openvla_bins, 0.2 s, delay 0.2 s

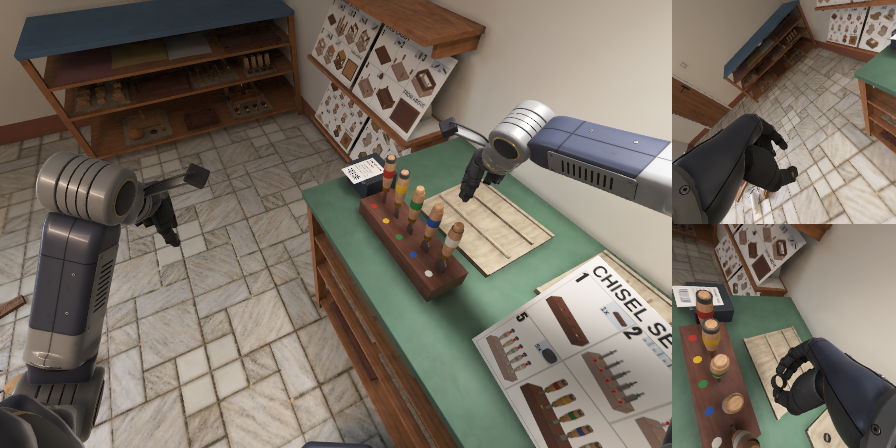R 284 -70 695, -9 68 72, 41 -64 65, 17, tips 14 30 123, 23 63 125, 6 62 125, -10 42 56, -22 42 51. L -290 12 572, 0 65 76, 38 70 -60, 17, tips 15 -25 125, 15 -69 126, 6 -43 74, -10 -41 66, -21 -39 59. Base. Camera 716, 0 -65 -76

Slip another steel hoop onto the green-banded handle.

102 121 131 132 128 118 7 128 128 128 128 128 128 128 128 128 128 128 128 128 128 128 128 128 128 128 128 128 44 128 128 128 128 128 128 128 128 128 128 128 128 128 128 128 128 128 128
